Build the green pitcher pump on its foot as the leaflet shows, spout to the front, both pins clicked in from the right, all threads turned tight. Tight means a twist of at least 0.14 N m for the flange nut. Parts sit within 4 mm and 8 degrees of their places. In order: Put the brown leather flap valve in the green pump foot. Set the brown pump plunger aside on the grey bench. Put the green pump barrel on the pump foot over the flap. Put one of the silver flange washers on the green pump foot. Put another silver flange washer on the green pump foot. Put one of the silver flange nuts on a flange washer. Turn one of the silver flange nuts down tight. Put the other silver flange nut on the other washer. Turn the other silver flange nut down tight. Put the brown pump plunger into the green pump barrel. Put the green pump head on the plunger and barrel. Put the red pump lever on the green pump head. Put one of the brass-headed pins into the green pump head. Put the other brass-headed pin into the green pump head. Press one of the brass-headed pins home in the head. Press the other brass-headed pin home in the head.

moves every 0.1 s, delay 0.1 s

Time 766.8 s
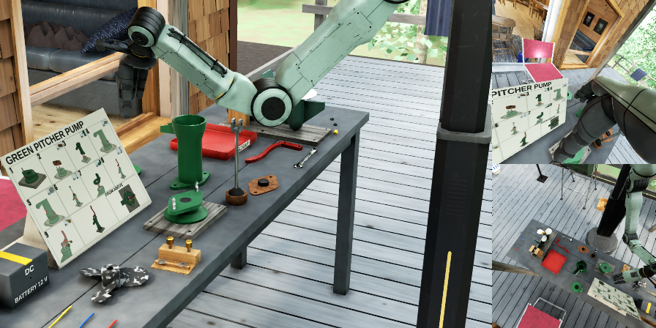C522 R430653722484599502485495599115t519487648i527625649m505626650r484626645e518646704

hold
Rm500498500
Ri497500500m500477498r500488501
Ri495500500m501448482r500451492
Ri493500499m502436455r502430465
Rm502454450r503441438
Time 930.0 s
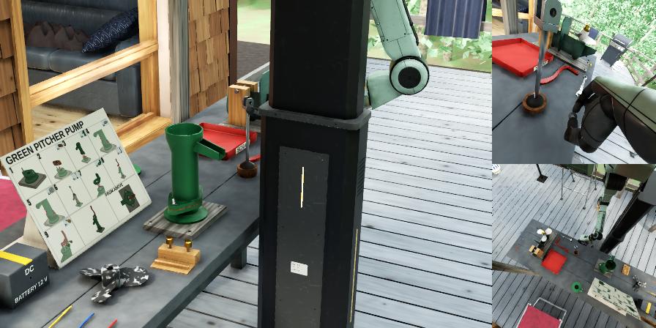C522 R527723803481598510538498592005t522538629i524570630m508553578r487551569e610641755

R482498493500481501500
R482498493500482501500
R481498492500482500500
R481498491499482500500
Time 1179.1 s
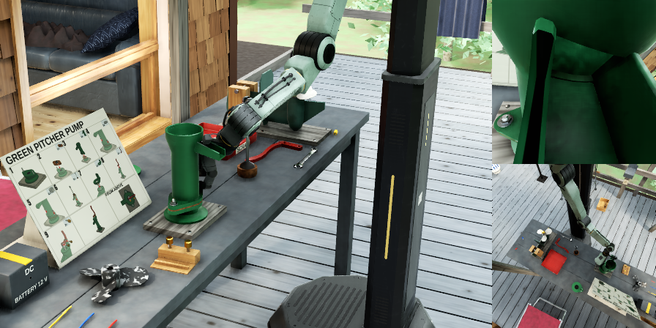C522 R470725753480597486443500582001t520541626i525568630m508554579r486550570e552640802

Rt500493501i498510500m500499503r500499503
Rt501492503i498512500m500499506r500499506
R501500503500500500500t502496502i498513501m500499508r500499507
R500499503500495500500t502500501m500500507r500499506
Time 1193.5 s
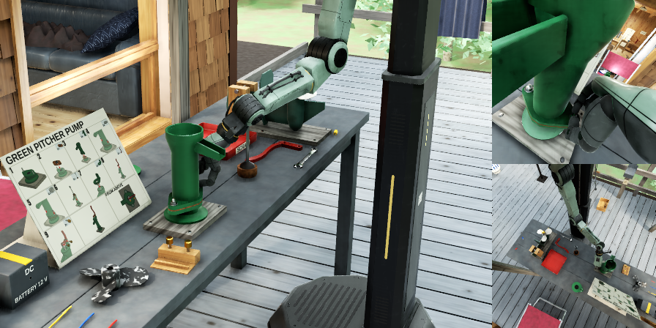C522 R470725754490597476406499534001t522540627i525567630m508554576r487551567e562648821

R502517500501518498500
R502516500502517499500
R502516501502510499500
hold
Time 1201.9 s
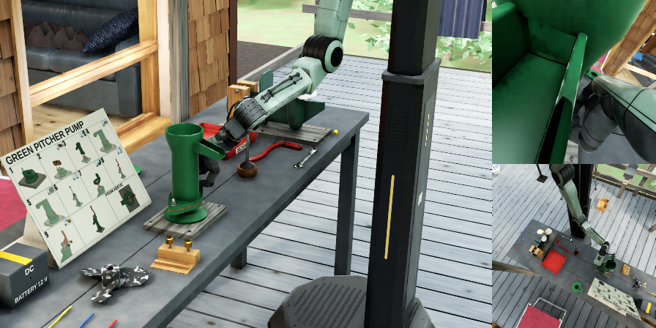C522 R470724754483597481423499563000t521541627i525567631m508553576r487551568e557644811

R501515501501516498500
R501514501501515499500
R501514501501510499500
hold
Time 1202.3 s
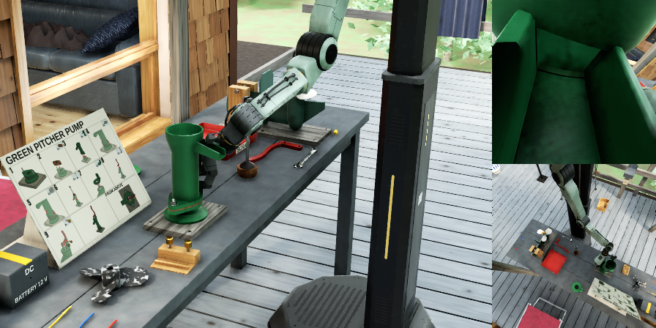C522 R470725754479597485440499580001t521541627i525568630m508553576r487551568e552640803

hold
R499504500500500499500t502516494i502485492m500501499r500501499
R500505501t501505498i501494498m500501500r500501500
R500504501t500499499i500500499m500499500r500499500
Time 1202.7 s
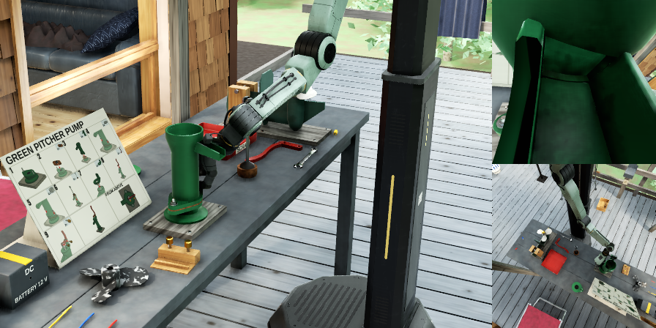C522 R470725754479597486443500582000t522541628i526567631m508553576r487551568e552640802

R500502501i499501500m500499501r500499501
R500501501t500498500i499502500
hold
Rt500496501i499504500
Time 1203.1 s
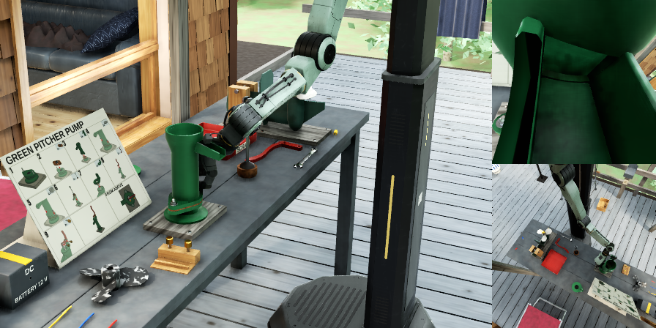C522 R470725754480597486443500582001t522540627i526568630m508553577r487551568e552640803

Rt500493501i498509500m500500504r500499503
Rt500492501i497511500m500500507r500499506
R500500500500496500500t501496501m500499508r500499507
R499499500500490500500t501501501i500501500m500500507r500499507
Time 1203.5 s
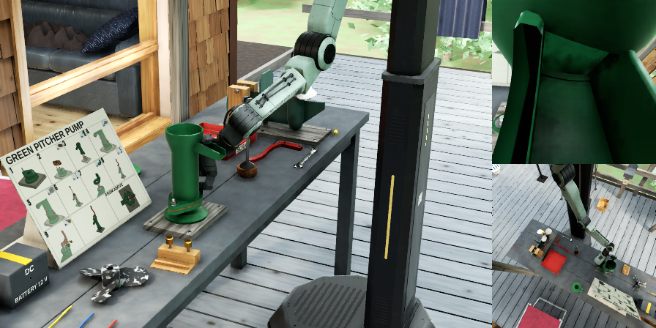C522 R470725754480597486443500582012t521533628i524577630m508553581r487550571e552640803

R500500501500486499500t500503500i500498500m500500505r500499505
R500500501500484500500t500503500m500500504
R499499501500483500500t500502500r500500502
R499499500500483500500
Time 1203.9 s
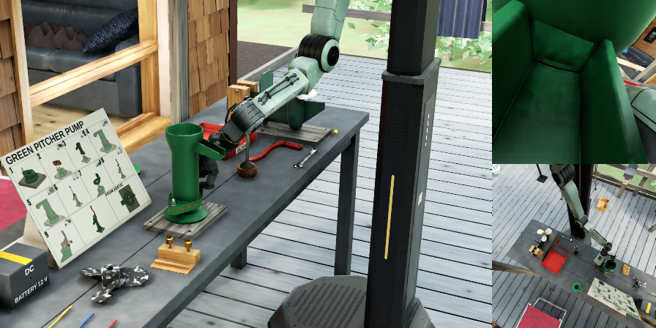C522 R470725754483597483428500569011t522534628i523578630m508552588r487548579e556644809

R500499500499483500500
R500500501499483500500
R499499500499483501500
R499499500500485500500
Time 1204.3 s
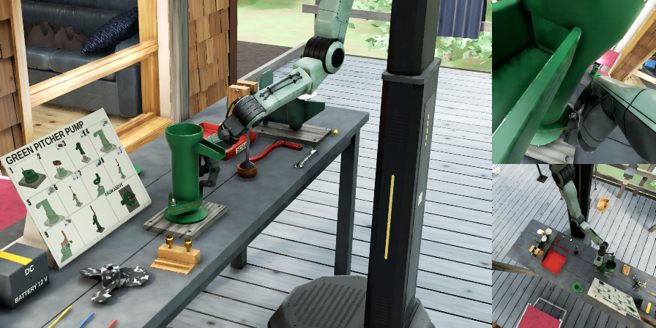C522 R470724754489597479412500548010t522535629i523577630m508552589r487549580e560647817

R500500500500488500500
R499500500499491500500
R500500500499495500500
hold
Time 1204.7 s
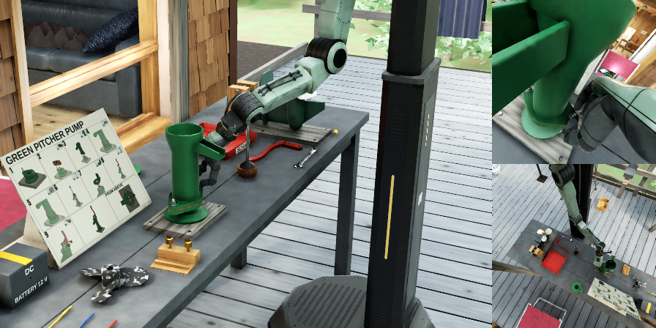C522 R470724754493597477405500530010t522535629i523577630m508552589r487549580e563648821

hold
hold
hold
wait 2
R500500501500494500500
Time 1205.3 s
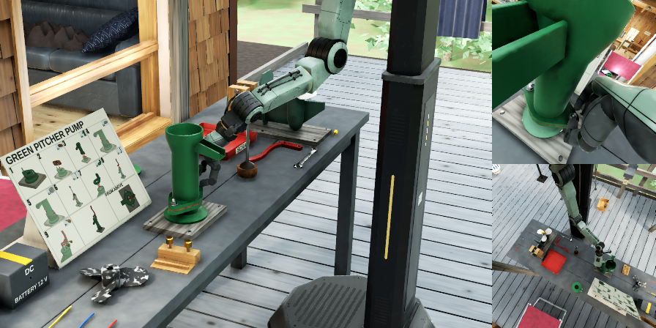C522 R470724754494597477404500528010t522535629i523577630m508552589r487549580e563648822

R500500500500488500500
R500500500500486500500
R500500500500484500500
R499500501500484500500
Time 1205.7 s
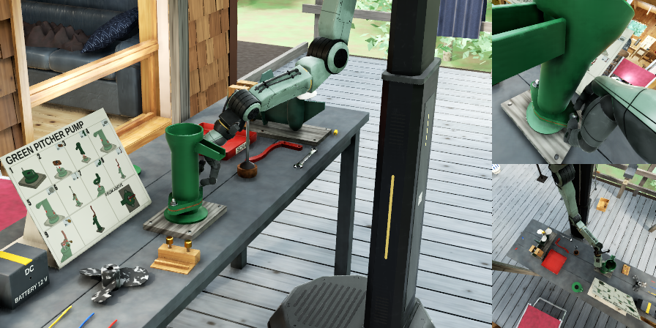C522 R470724754498597477401500511010t522535629i523577630m508552589r487549580e564648824

R499499500500485500500
R499499500499486500500
R499500500499486500500
R500500500500487500500
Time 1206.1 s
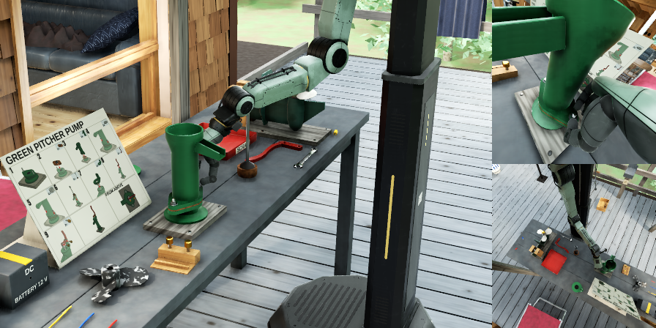C522 R470724754503597476401500487010t522535629i523577630m508552589r487549580e564649826

R499500500500487500500
R499500500500489500500
R500500500499492500500
R500500500499495500500
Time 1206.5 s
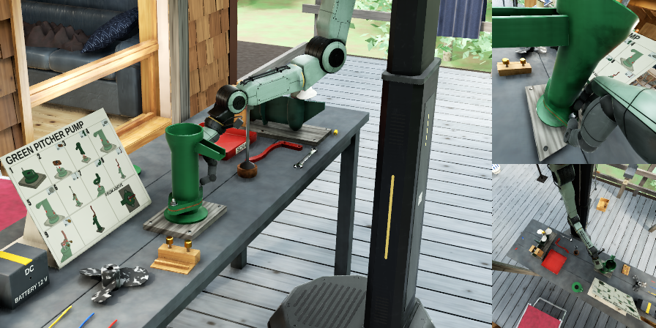C522 R470724754507597478405500469010t522535629i523577630m508552589r487549580e562649827

hold
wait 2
Rt500502500i500497500
Rt500503500i500495500
Rt500503500
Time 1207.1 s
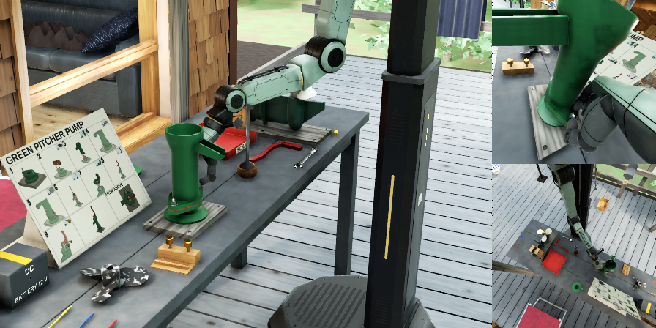C522 R470724754508597477406500467008t522536629i523576630m508552589r487549580e562649827

Rt500503500i501495500
Ri501495500
Rt500502500i501495500
Rt500503500i500495500
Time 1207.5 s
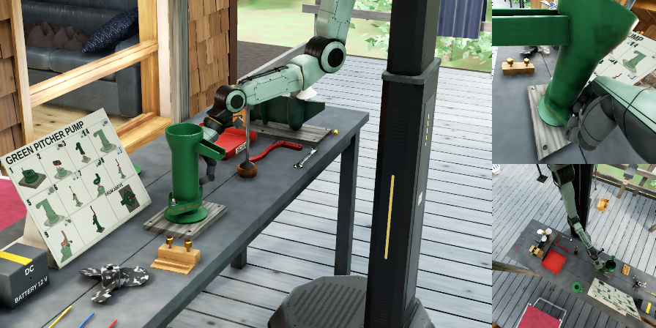C522 R470724754508597477406500467002t522540629i525570631m508552589r487549580e562649827

Rt500504500i499500500
Rt500499500i500499500
Rt501503498i501496498m500500499r500500499
R500500500t500502498m500500498r500500498
Rt500504498i501495498m500500497r500500497
hold
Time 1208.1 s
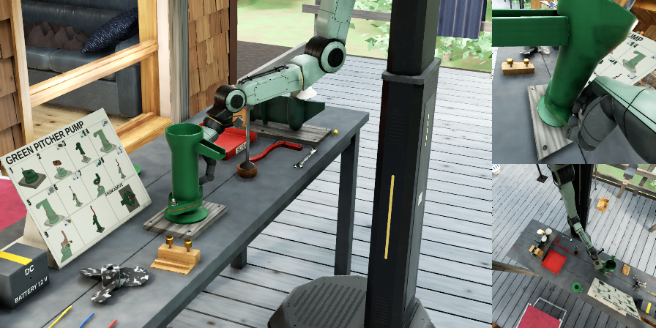C522 R470724754508597477406500467000t522541629i525568631m508552588r487549579e562649827

Rm500500498r500500498
Rt501505498i501495498
R501502500i501494497m500500498
R501505500
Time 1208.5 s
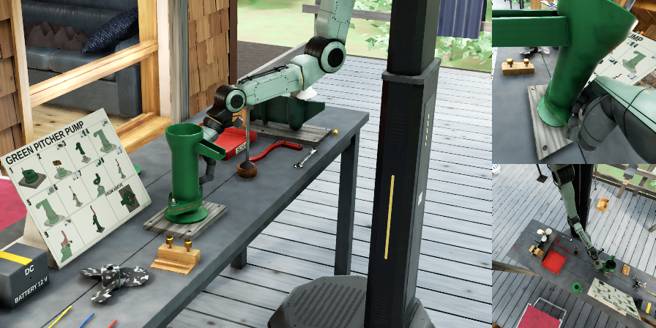C522 R470724754508597477406500467000t522541629i525568631m508552586r487549576e562649827

R501508500500504500500t501506498i501493497r500501498
R501510501501512500500t501507497i501493497m500500499
R502512501501516499500
R502513501501517499500t501509497i501493497m500501498r500500499
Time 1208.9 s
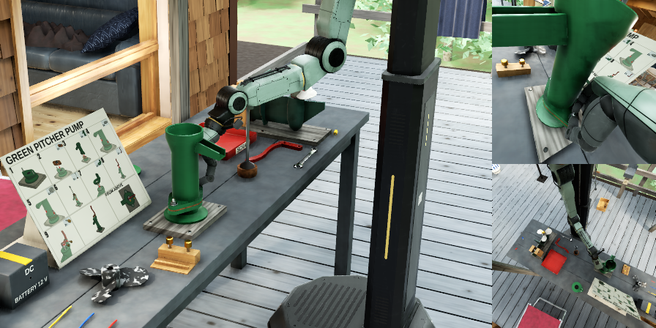C522 R470725754506597476403499475000t522540628i525567630m508552584r487549574e562649827

R503514501501518499500i501491496
R503515501501518499500
R503516501501518499500t502511498m500500499r500500499
R503516501501518499500i502490496
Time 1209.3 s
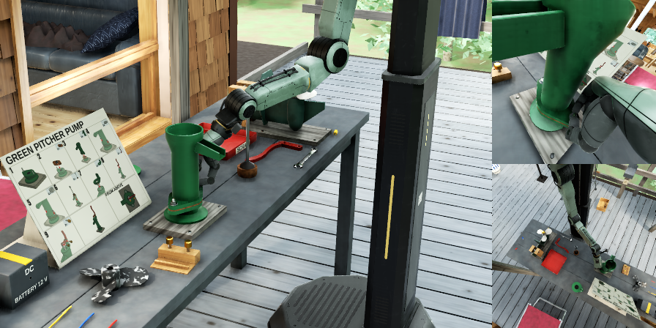C522 R470725754499597475400499501001t521540627i525567630m508553582r487549574e563648825

R503517501501518499500
R503517501501518499500t502512497i502489495m500500499r500501499
R503517501501519499500
R502517501501519498500t503513497i502488495m500500498r500501498
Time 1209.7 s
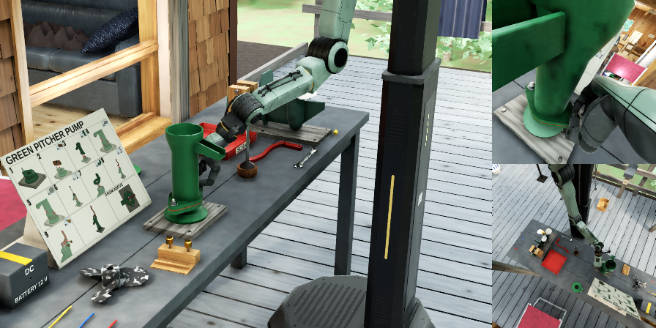C522 R470725754492597476404499528001t521540626i525568629m508553581r487550573e563648821

R502517501502518498500
R502516501502518499500t503514496i502486494
R502516501501514499500
R501516501501507498500t503515496m500500499r500500499
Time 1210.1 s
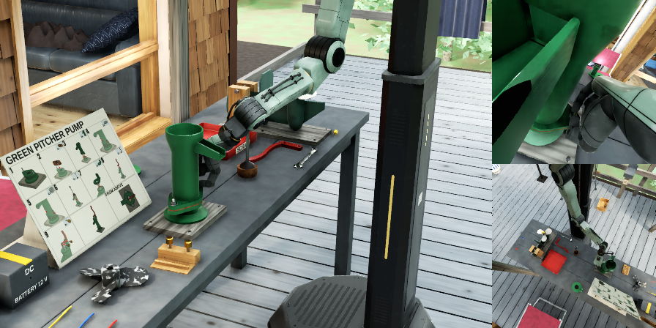C522 R470725754486597479415499553001t522541626i527568629m508553580r487551571e559646815

R501516501501502498500t503516495i501485493
hold
Ri501484492m500500499r500500499
R498503499500500499500t500508498i499491496
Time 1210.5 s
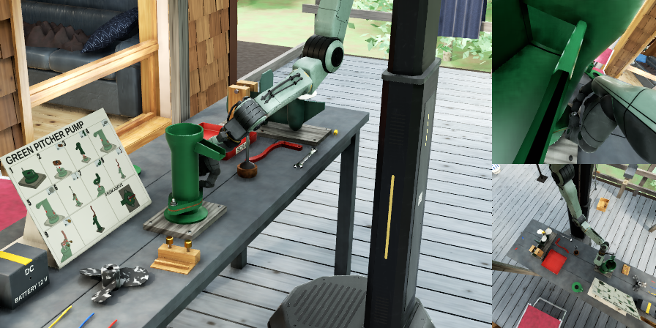C522 R470725754485597480419499558000t523541626i528568629m508553579r487551570e558645813

R499505500t499500500i499500500m500500501r500500501
R501507501t500499499m500500501r500500501
R501503501t500499500i500501500
R501501501t500498501i500501501
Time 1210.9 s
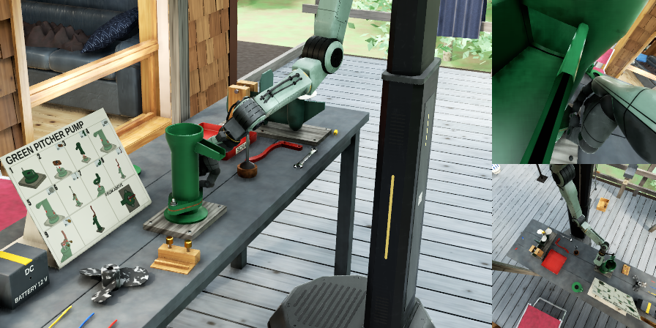C522 R470725754486597480418500558001t521541625i527568629m508553579r487551570e559646814

Rt500498500i500502500
Rt500495500i500505500
Rt500495501i500506501
Rt500496501
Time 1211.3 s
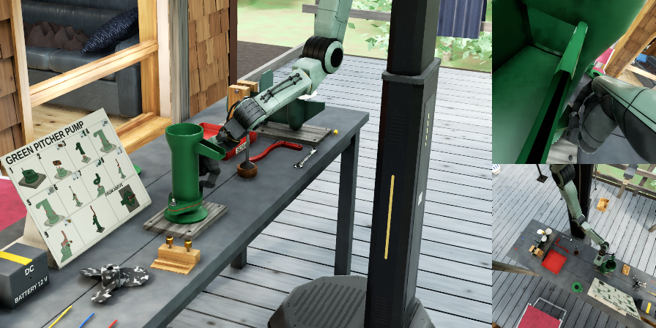C522 R470725754486597480419500558004t522538626i527570628m508553579r487551570e559646814

Rt500500501i500504501m500500501r500499501
Ri499503501m500499504r500499503
R499500500501497500500t501500502i497503501m500499510r500498509
R499500500501492500500i497501501
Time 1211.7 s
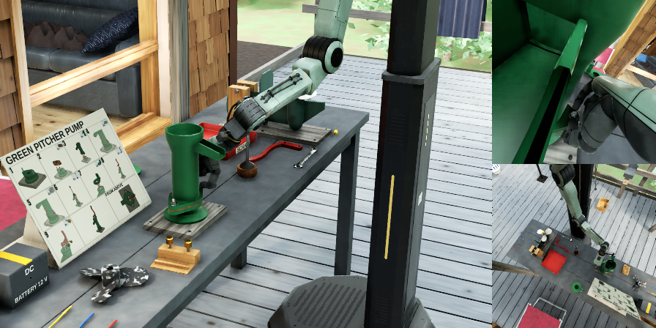C522 R470725754486597480419500558009t521535627i527575630m508553581r487550571e559646814

R499499500500487500500t501501500i498498499m500501503r500500504
R500499501500484500500t501502500i500496499m500500496r500500497
R499499501499484500500t500500501i500501501m500500499r500500499
R499499500499484500500i500502501m500500503r500500502
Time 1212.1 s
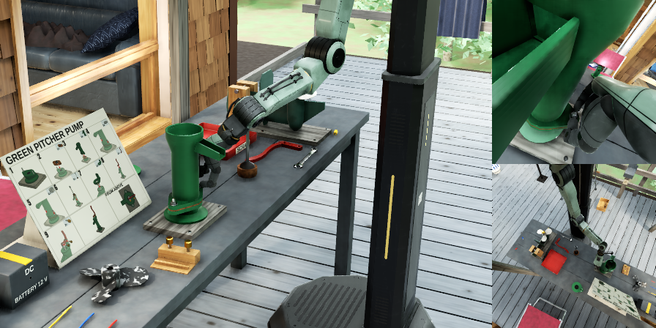C522 R470725754490597479409500542008t523536628i524575629m508552587r487549578e561647818

R499499500500484500500
R499499500500484500500r500500502
R498499500499484500500
R499499500499485500500
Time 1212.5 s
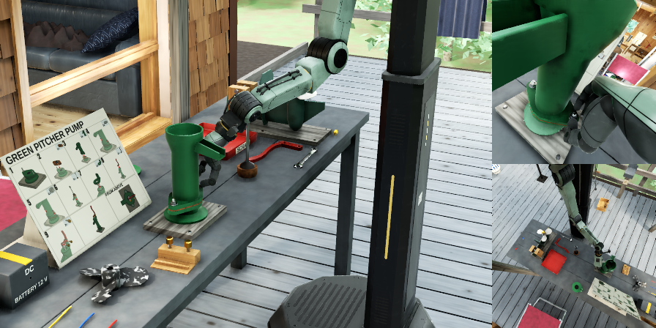C522 R470725754496597477402500518010t523535629i524577631m508552589r487549579e563648823

R500499500500487500500
R499499500500488500500
R499499500500489500500
R499499500499491500500
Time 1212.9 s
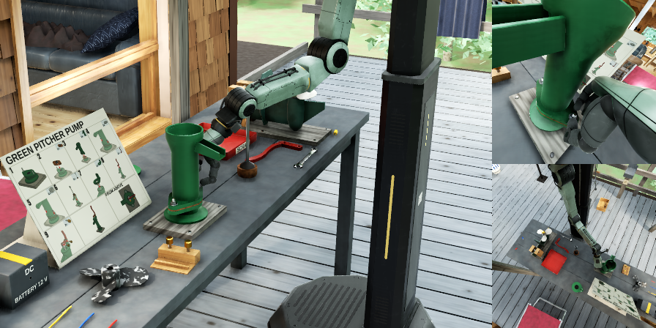C522 R470724754501597477400500497010t522535629i524577631m508552589r487549580e564649825

R500499500499495500500
R500500500
hold
hold
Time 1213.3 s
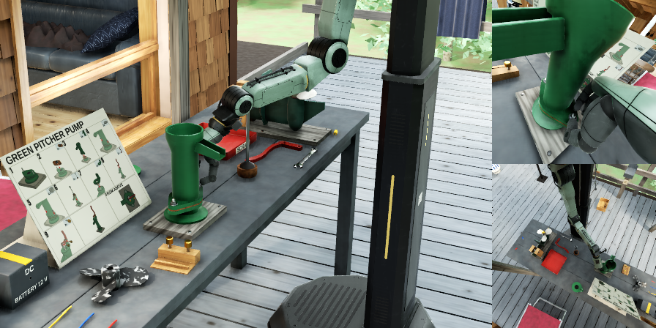C522 R470724754503597476401500488010t522535629i524577631m508552589r487549580e564649826

hold
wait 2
R500500500500495500500
R500500500500491500500
R500500500500489500500
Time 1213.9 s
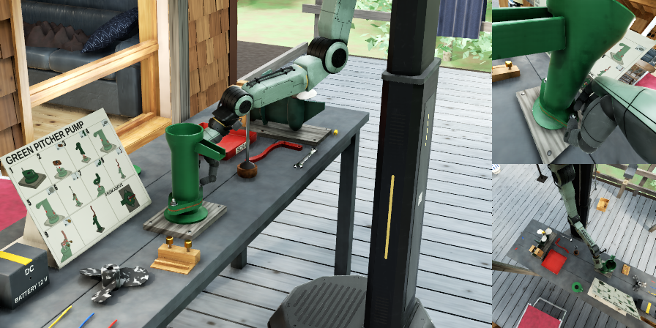C522 R470724753504597476401500485010t522535629i524577631m508552589r487549580e564649826

R500500500500489500500
R500499500500490501500
R500499500500492501500
hold
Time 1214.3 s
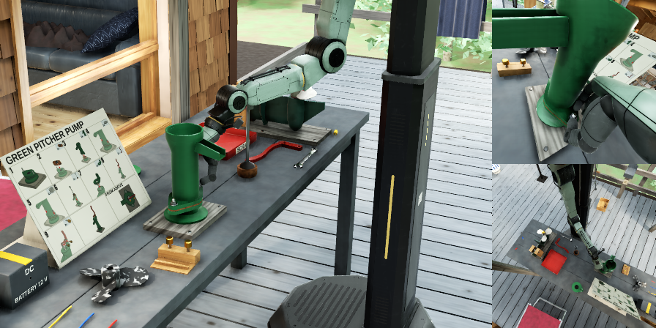C522 R470724753507597478405500469010t522535629i524577631m508552589r487549580e563649827

R500500500
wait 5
Rt500504500i500497500
Rt500505500i500495500
Ri500495500
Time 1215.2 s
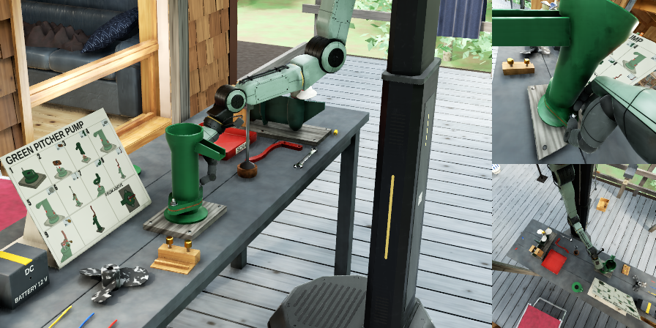C522 R470724754507597478406499466009t523536629i524576631m508552589r487549580e562649827

Ri501495500
Ri501495500
Rt500501500i501495500
Rt499503500i500495500
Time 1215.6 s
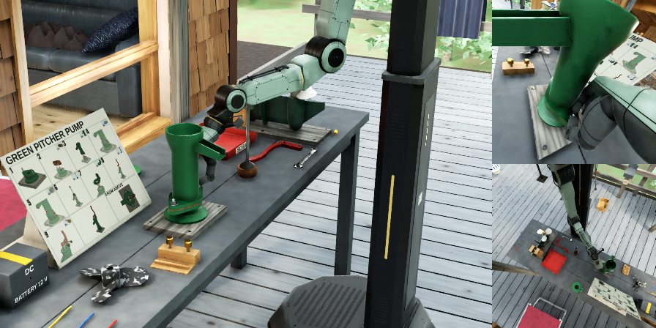C522 R470724754507597478406499466001t523541629i525569631m508552589r487549580e562649827

Rt500504500i500500499
Rt500501499i500498499
Rt501507496i502492495m500500498r500500498
Rt502513492i503484491m500499496r500500496
Rt502519489i504480487
Rt502519489m500500496r500500496
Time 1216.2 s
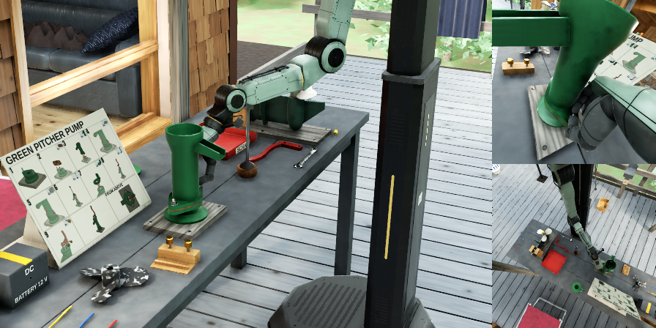C522 R470724754507597478406499466000t523542629i526568631m508552587r487549577e562649827

Rt501520489m500500496r500500497
Rm500500496r500500497
Rm500500496r500501497
hold
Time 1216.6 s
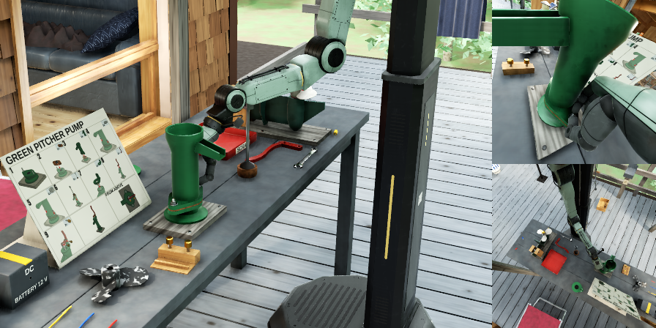C522 R470724754507597478406499466000t523542629i525568631m508552582r487549573e562649827

R501502500m500500496r500501497
R501505499
R501507500500504499500m500501497r500501497
R501509500500511499500
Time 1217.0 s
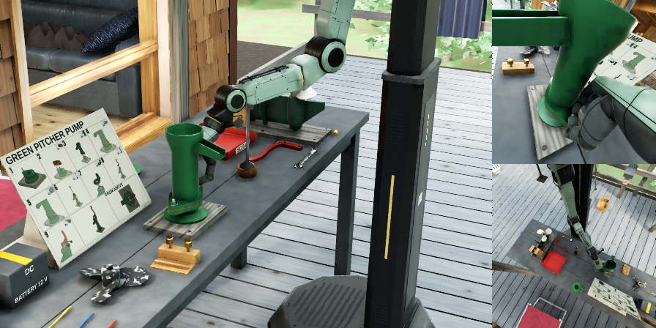C522 R470724754507597477406499466000t523542629i525568631m508552578r487550570e562649827

R502510500501515499500
R502511500501517499500
R502511500501517499500
R502512500501517499500
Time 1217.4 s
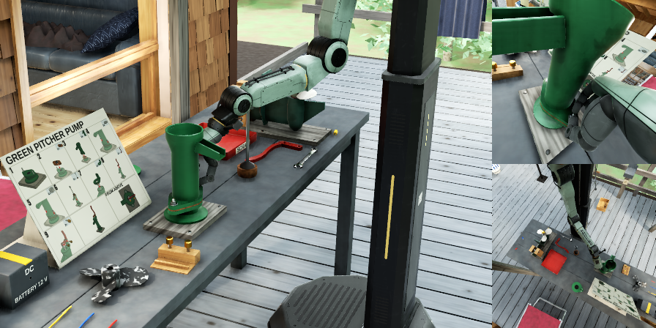C522 R470724754503597476401500486000t523541628i525568631m508553576r487551568e563649826

R502512500501517499500
R502512500501517499500
R502512500501518499500
R502512500501518499500
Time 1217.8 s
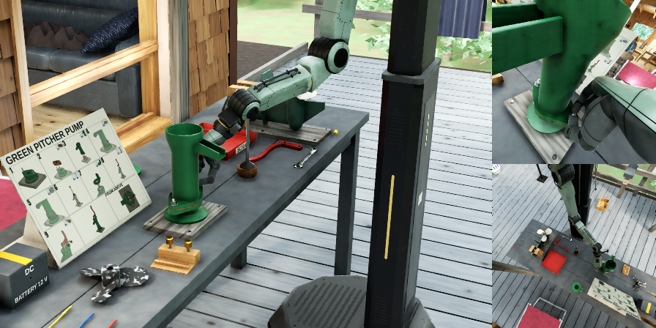C522 R470724754496597476401500515000t523541628i525568630m508553576r487551568e563648823

R502512500501517499500
R502512500501517499500
R502511500502514499500
R502511500502507498500
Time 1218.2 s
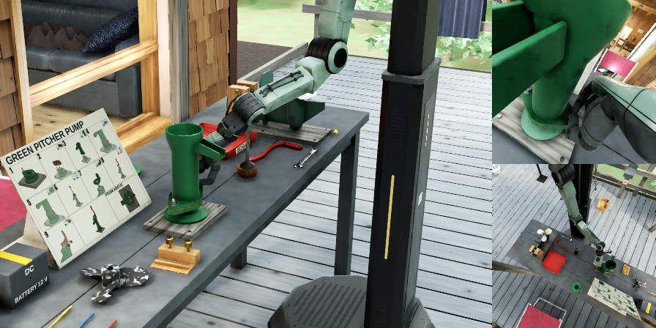C522 R470724754490597477407499537001t522541628i525568630m508553576r487551568e562647820

hold
hold
R500504500500500500500t503516493i503484492m500501499r500501500
R501506501500501499500t501505498i501494498m500501500
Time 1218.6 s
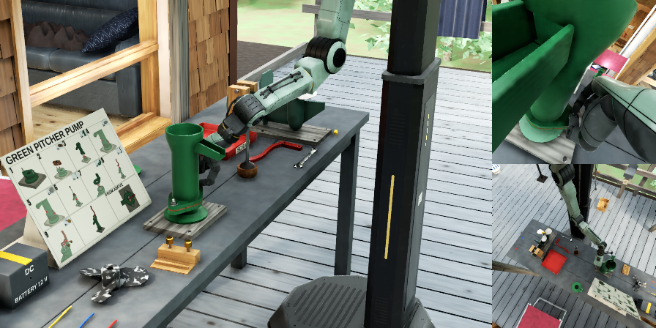C522 R470724754490597478409500542001t521541628i525569631m508553576r487551568e561647818

R502506501t500500499i501500500m500499500r500499500
R502504501t500499500i501501500m500499501r500499500
R501503500t500498500
Ri500501500
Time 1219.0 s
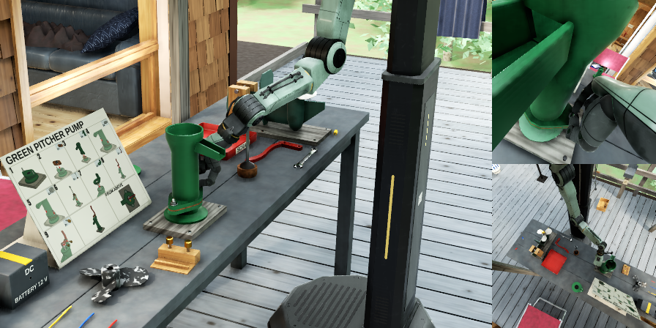C522 R470725754490597478409500542001t521541628i525569631m508553576r487550568e561647818

Rt500495501i499504500
Rt500492503i498509500m500500504r500499503
Rt501491503i498510500m500500507r500499506
Rt501497500i498508500m500500507r500498507
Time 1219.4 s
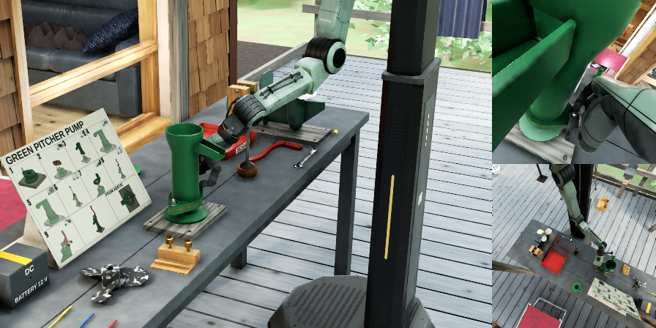C522 R471725754490597478410500543007t521536629i524573630m508553578r487550568e561647818

Ri500501500m500500507r500499507
Ri500498500m500500506r500499506
Rr500500504
hold
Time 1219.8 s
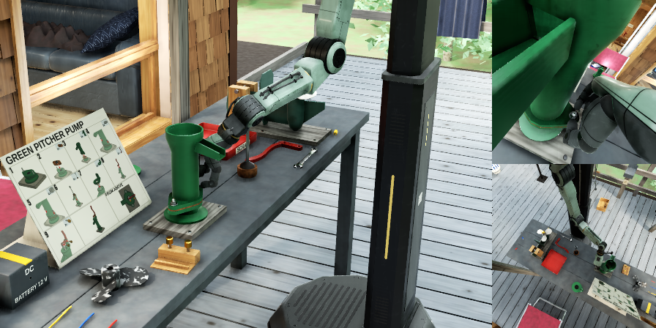C522 R471725754490597478410501543013t522534629i523579630m508552587r487548577e561647818

Ri500499500
Rt500501500m500500501
R499499500500495500500
R499499500500490500500
R499499501500486501500t500501500
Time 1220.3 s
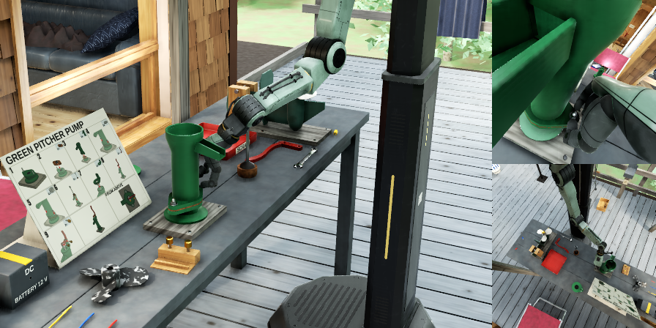C522 R470725754492597478407501538011t522534629i523577630m508552589r487548579e562648820

R499499501500483501500
R499498501500484500500t500501500
R498497500499485500500
R499499500499487500500
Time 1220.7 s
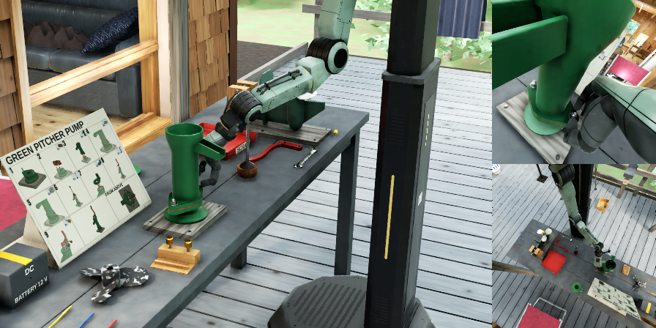C522 R470724754496597477402500517011t522535629i523577630m508552590r487548579e564648823

R500500500500491500500
R500499500500495501500
hold
hold
